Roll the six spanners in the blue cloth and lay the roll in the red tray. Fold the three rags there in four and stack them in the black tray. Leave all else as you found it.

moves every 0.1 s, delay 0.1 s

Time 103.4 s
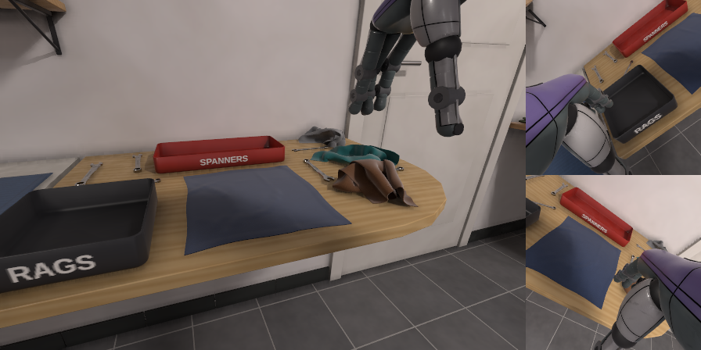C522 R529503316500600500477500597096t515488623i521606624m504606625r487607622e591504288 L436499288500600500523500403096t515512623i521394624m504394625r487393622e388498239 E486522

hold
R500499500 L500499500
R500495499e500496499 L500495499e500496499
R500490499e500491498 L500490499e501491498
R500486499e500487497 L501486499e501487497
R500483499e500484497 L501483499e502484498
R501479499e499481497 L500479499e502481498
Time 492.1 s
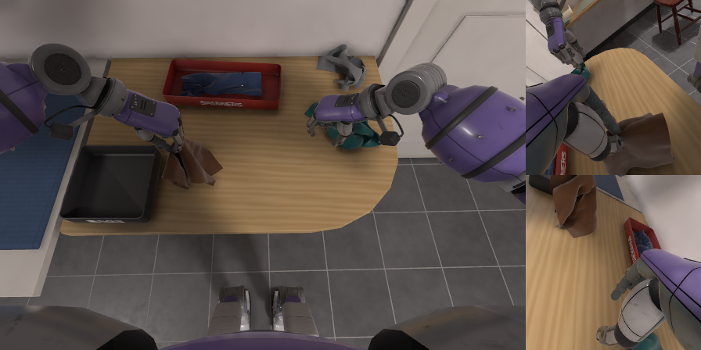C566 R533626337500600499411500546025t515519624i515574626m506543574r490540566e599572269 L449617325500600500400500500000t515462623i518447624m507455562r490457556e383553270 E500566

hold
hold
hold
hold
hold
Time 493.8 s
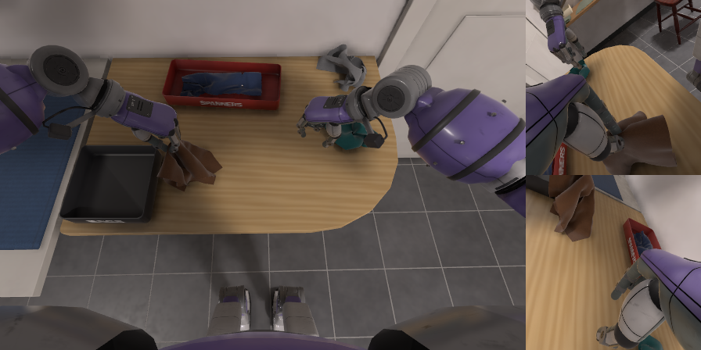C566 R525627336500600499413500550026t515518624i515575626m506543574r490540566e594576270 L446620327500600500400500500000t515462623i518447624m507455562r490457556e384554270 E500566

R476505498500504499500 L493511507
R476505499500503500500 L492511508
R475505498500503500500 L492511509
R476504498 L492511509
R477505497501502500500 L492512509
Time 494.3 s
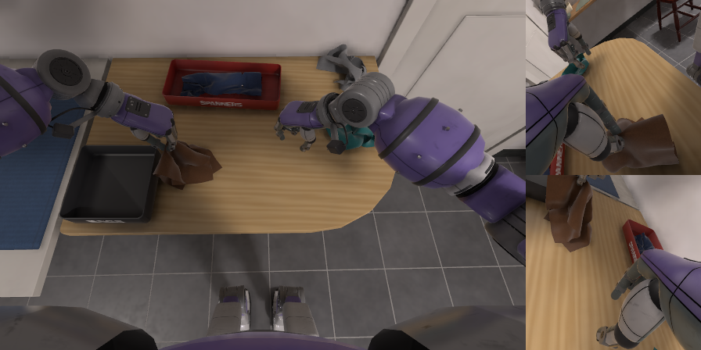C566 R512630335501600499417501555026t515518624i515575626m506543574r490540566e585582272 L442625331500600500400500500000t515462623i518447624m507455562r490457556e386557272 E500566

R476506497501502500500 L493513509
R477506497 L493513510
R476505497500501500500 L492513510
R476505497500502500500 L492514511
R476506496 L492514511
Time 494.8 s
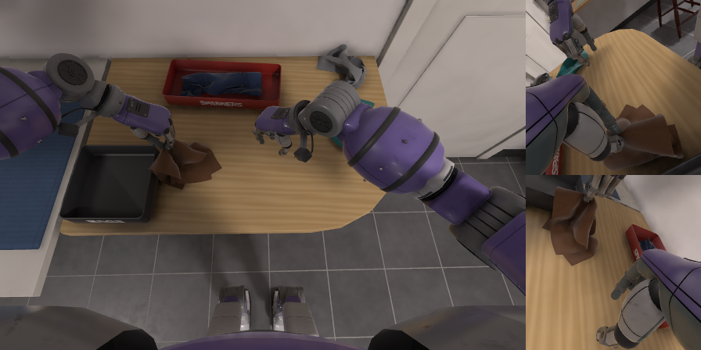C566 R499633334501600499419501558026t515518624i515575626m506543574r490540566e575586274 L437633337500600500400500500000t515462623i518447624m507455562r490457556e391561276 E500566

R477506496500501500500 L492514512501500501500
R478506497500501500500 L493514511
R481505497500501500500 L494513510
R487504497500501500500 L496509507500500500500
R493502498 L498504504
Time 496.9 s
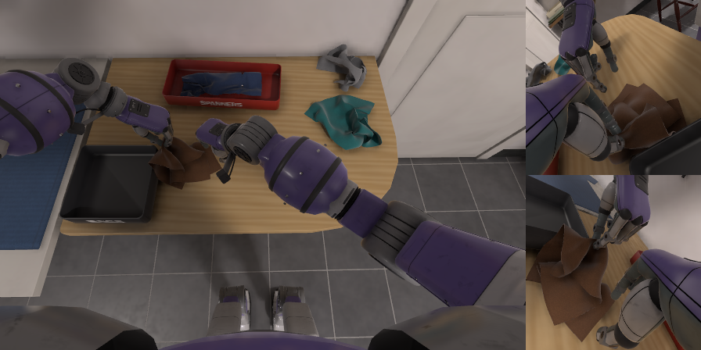C566 R464644336487598512426482565026t515518624i515575626m506543574r490540566e547595270 L434640342500600500400500500000t515462623i518447624m507455562r490457556e396564280 E500566

R490517501
R493516500
R496513500
R498507500
hold
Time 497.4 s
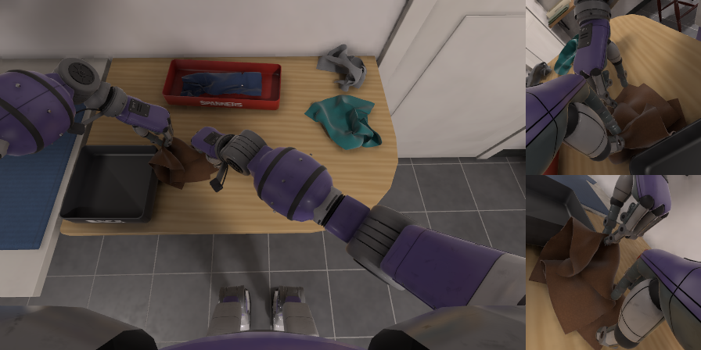C566 R460652337486598513427481565026t515518624i515575626m506543574r490540566e543595270 L434640342500600500400500500000t515462623i518447624m507455562r490457556e396564280 E500566

R500500500
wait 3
R500501500
R500502501
R500503501
hold
R500503500
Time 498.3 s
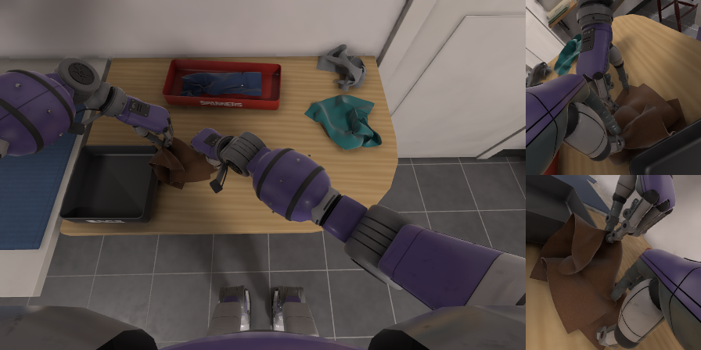C566 R460653337486598513427481565026t515518624i515575626m506543574r490540566e542595270 L434640342500600500400500500000t515462623i518447624m507455562r490457556e396564280 E500566

hold
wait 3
R502502499
R506502499t501500500
R510502499
R513503499
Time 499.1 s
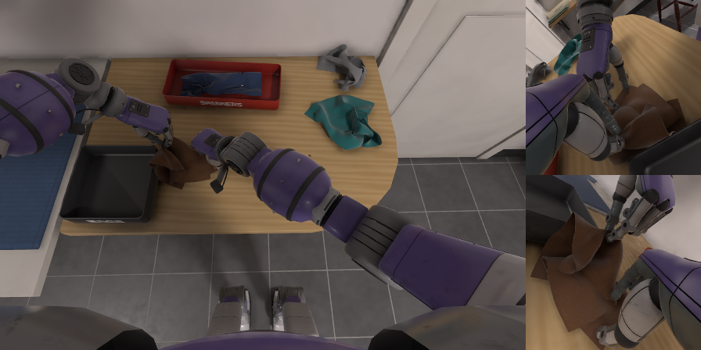C566 R461653337486598513427481565024t516520624i515575626m506543574r490540566e544595270 L434640342500600500400500500000t515462623i518447624m507455562r490457556e396564280 E500566

R514503498
R514504498t499497501
R514504498
R515504498t498495501i500500499
R516505498t498493501
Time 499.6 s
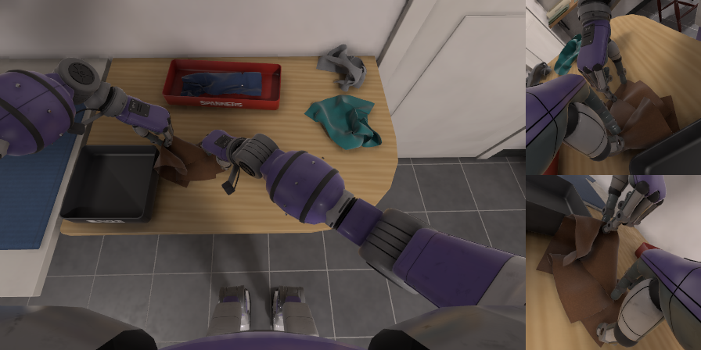C566 R468653336485598513427480565021t516523624i515576626m506543574r490540566e550595269 L434640342500600500400500500000t515461623i518447624m507455562r490457556e396564280 E500566

R515505498t498492501
R513505498t498491501
R510505498t497490501
Rt497489501
Rt497488501
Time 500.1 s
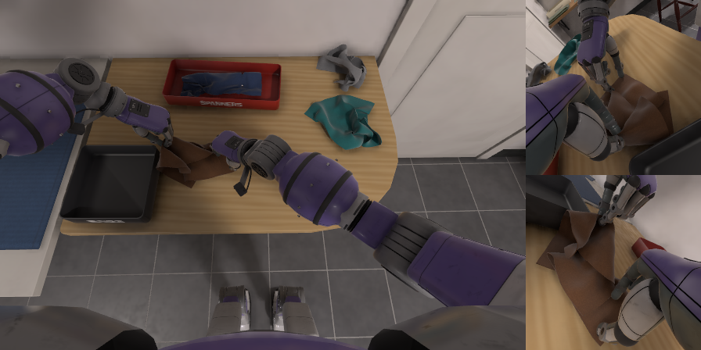C566 R473653336485598513427480565022t516522624i515576625m506543574r490540566e554595268 L434640342500600500400500500000t515461623i518447624m507455562r490457556e396564280 E500566

hold
Rt498488500
Rt498488500 Lt501489496m500500501
Rt498488500 Lt500499499i499499499m500501503r500501502
Lt500516501i498482502m500501504r500501505
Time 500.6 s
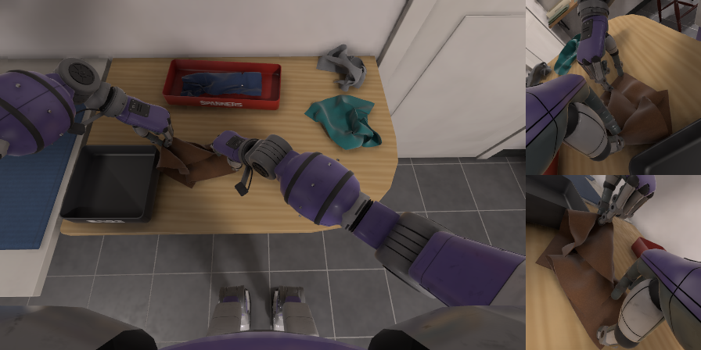C566 R473653336485598513427480565026t514518624i515576625m506543574r490540566e554595268 L434640342500600500400500500000t515461623i518447624m507455563r490457556e396564280 E500566

Rt500502500i500496500 Lt500526501i498472501m500501506r500502509
Rt501510499i501491499m500500497r500500497 Lt500524501i498476501r500502508
Rt502515498i502487498 Lm499500506
Rt501497501i500504501m500500501r500500501 Li500496500m499500505
Rt500490502 Lm500500504
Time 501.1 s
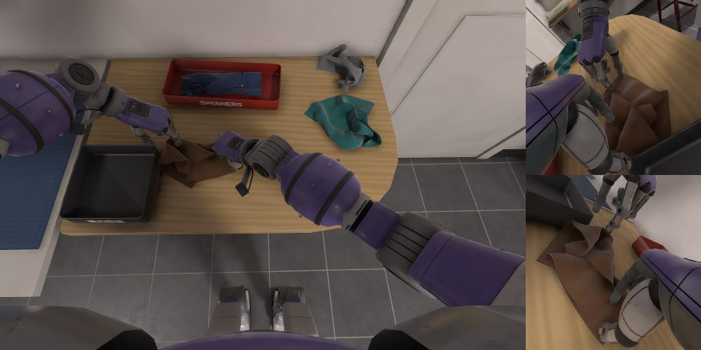C566 R473654335486598513427481565010t515529622i517566624m506543571r490540563e554595268 L434640342500600500400500500035t515487624i515419625m506456572r490460566e396564280 E500566

Rt500486502
Rt500487502i499502500
Rt500487502
Rt500487501
Rt500487501 L500499500
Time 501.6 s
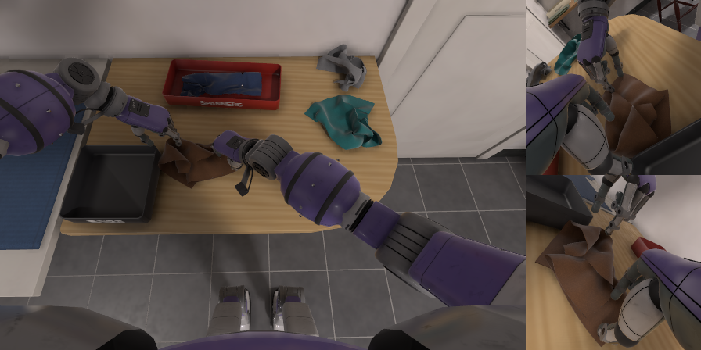C566 R473653336485598513427480565022t515521624i515575625m506543574r490540566e554595268 L434640342500600500400500500036t515489624i515418625m506457574r490460566e396564280 E500566

L499493501
Rt500488501 L498486501499499500500
L495480501496493499500e490488498
Rt500489500 L494478499493487498500
L492479496491484498500
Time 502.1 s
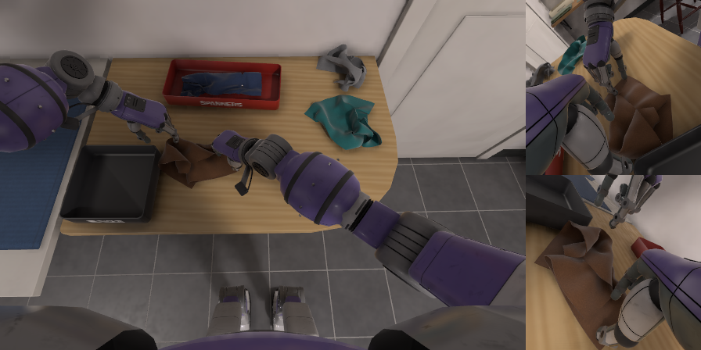C566 R473653336485598513427480565025t515518625i515575625m506543574r490540566e554595268 L433634342501600497400500494036t515489624i515418625m506457574r490460566e392560279 E500566

L492481493489483498500
L492483492489483498500
L492485492490483497500
L492487492490484495500
L493488492490484493500
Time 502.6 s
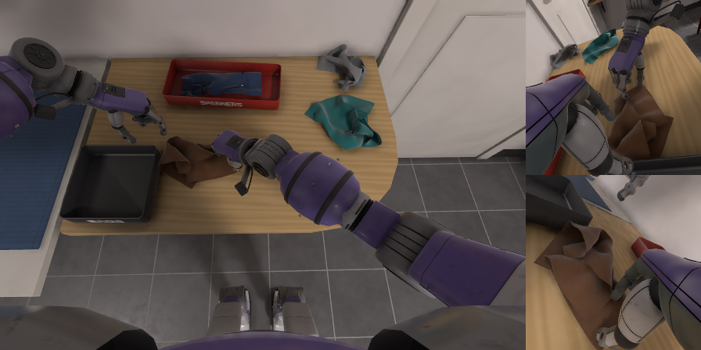C566 R473653336485598513427480565027t515517624i515575625m506543574r490540566e554595268 L428624337510597478408501461036t515489624i515418625m506457574r490460566e386556273 E500566

L494489492490484493500
Rt501492501 L494490492490484493500
L494491492490485493500
L493492492490485493500
L494494492491484493500
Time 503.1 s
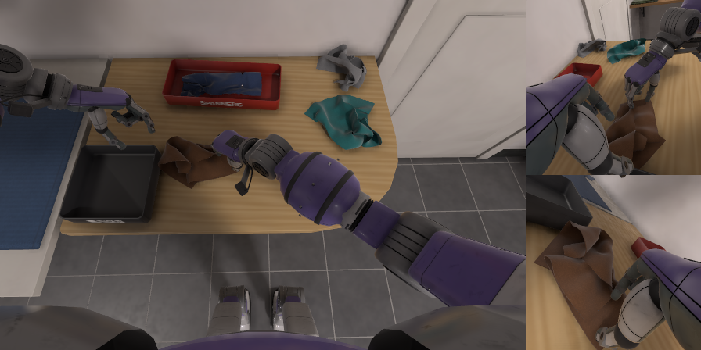C566 R473653336485598513427480565026t515517624i515575625m506543574r490540566e554595268 L426618333528590468421502438036t515489624i515418625m506457574r490460566e382553267 E500566

Rt501492501 L495495491491485493500
L496497493492488494500
Rt501493501 L497498495494491496500
L499500498497495498500
hold
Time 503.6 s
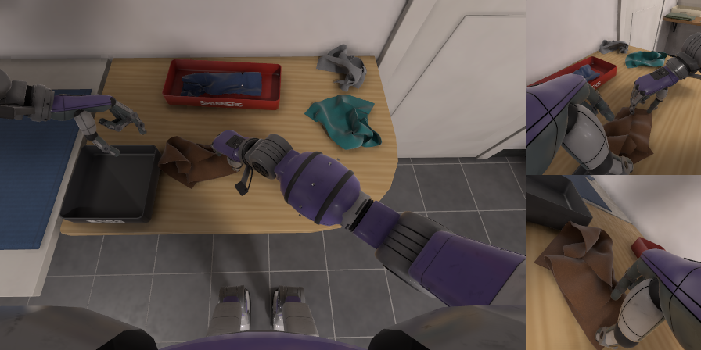C566 R473653336486598513427481565026t515518625i515575625m506543574r490540566e554595268 L425616329545582464437500422036t515489624i515418625m506457574r490460566e379551262 E500566

hold
R502507499499501499500 L500500500
R503506500497505498500t500493500
R503505500496508497500
R502504500496509496500
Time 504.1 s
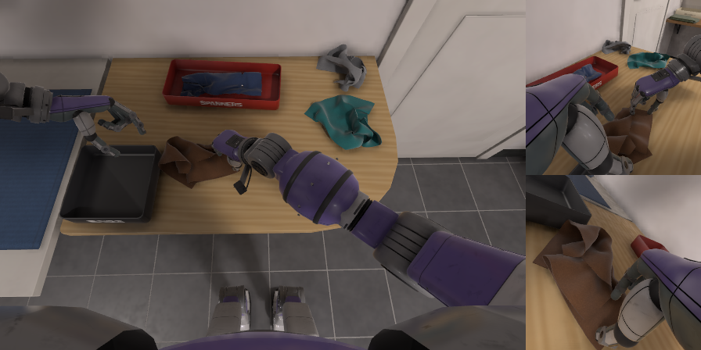C566 R474653336489599510430485570026t515517625i515575625m506543574r490540566e552596267 L425616329545582464438500422036t515489624i515418625m506457574r490460566e379551262 E500566

R502504501495510495500t500494500
R502504502495510495500
R502503501495510496500t500497500
R502503501495510496500t500499500
R502503501496509496500
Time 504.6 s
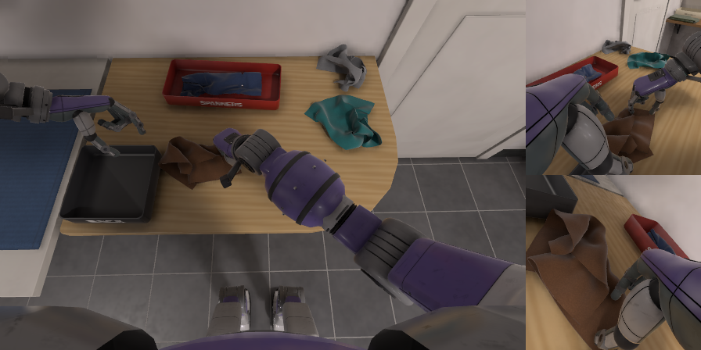C566 R475654336497600503442496581030t515513624i515575625m506543574r490540566e544597265 L425616329545582464438500422036t515489624i515418625m506457574r490460566e379550261 E500566

R501502501497505497500t500501500
Rt500502500
Rt500503500
Rt500504500
hold
R500502500t500503500
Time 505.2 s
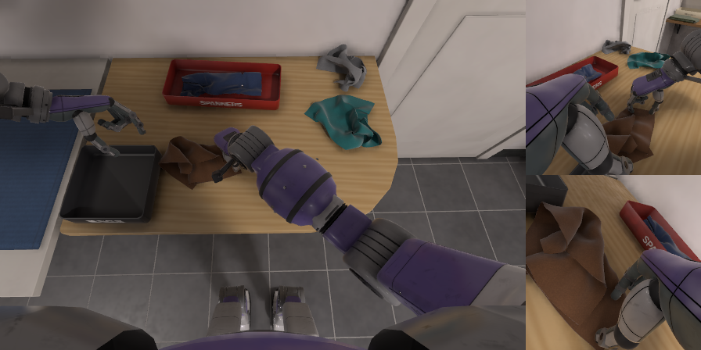C566 R475654337500600500447500585027t515517625i515575625m506543574r490540566e542597266 L425616329545582464438500422036t515489624i515418625m506457574r490460566e379551262 E500566

R500503500
R500504500
Rt500503500
Ri500501500
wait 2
Rt500505500i500497500
Rt500510500i500491500
R500504501t500513500i500489500
R500504501t500513500i500488500
R500504501t501508498i501493498
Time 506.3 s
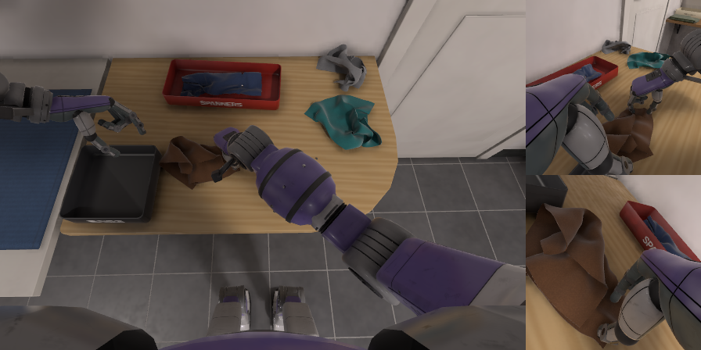C566 R475654337500600499447501585014t514525625i515567626m506543574r490540566e542596266 L425616329545582464438500422036t515489624i515418625m506457574r490460566e379551262 E500566

R500504501t502521493i503480493m500501498r500500498
R499503501t504532487i505471487m500500497r500500497
R499502502t504529487i505474487m500500497r500500497
Ri504478489m500500497r500500497
R499502501m500500497r500500497
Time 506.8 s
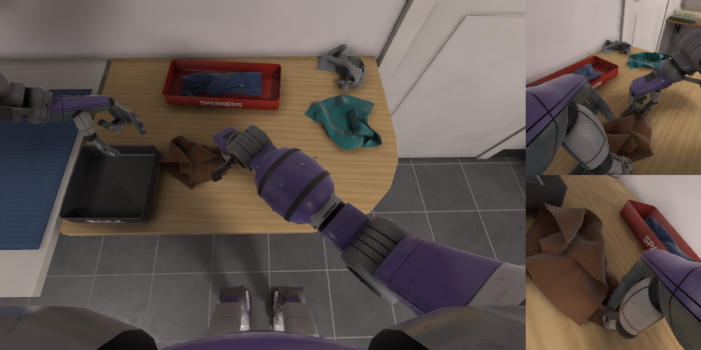C566 R474655338500600499447501585000t516539622i517554622m506543570r490540562e541596266 L425616329545582464438500422036t515489624i515418625m506457574r490460566e379550262 E500566

R499503501t503526488i504476488m500500497r500500497
R499504502m500500497r500500497
Rt503524489i504478489m500500497r500501497
R500504501t502521492i503481492m500500497
R500504501t502516494i502485494m500500497r500501498
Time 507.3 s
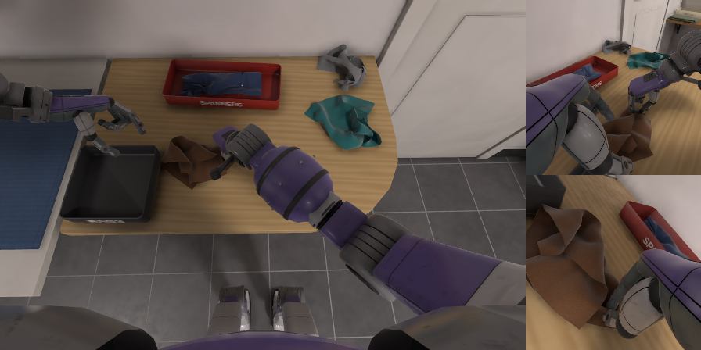C566 R474655338500600500447500585000t515539622i517553623m506544566r490541558e541596267 L424616329545582464438500422036t515489624i515418625m506457574r490460566e379551262 E500566

R500504502t501514496i502488496m500501498r500501498
Rt501510497i501492497m500501498
R500504501t501507499i501496499r500502499
Rt500505499i500498499
Rt500503499i500499500m500500501r500500501
Rt500502499i500500501m500500503r500499503
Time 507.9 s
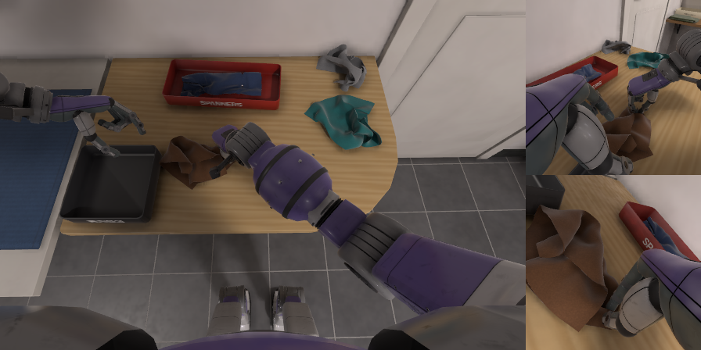C566 R473654339500600499447500585000t515538623i517554624m506545563r490543556e540596267 L425616329545582464438500422036t515489624i515418625m506457574r490460566e379551262 E500566

Rt500503499i500499500m500499504r500498504
R501503500t501509498i501494498
Rt502515495i502489495m500500501r499500500
R500502500i502488495m500501498r500501498
Rt501515495
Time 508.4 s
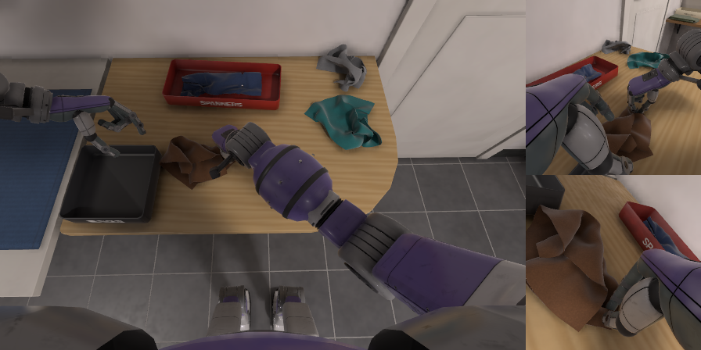C566 R474654339500600499447501585000t515538623i517553624m506545565r490542558e540596267 L425616329545582464438500422036t515489624i515418625m506457574r490460566e379551262 E500566

Rm500500497r500501498
Rm500500498
hold
Rr500500499
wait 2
R501495500
